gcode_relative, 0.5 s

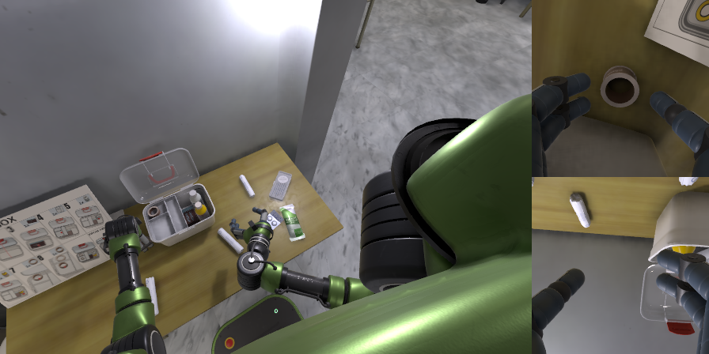R 417 -150 172, 82 -3 -58, -7 99 -14, 63, tips 0 -41 146, 12 40 147, -12 40 147. L 593 210 43, -1 0 -100, 97 23 0, 52, tips 0 35 146, 12 -34 147, -12 -34 147. Base. Camera 93 -36 947, 47 -28 -84, -51 -86 0

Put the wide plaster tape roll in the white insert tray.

T1 G91 G1 X0.0 Y0.0 Z0.0 A0.0 B0.0 C0.0 S63.7
T2 G91 G1 X0.1 Y0.2 Z-10.3 A0.0 B0.0 C0.0 S52.2
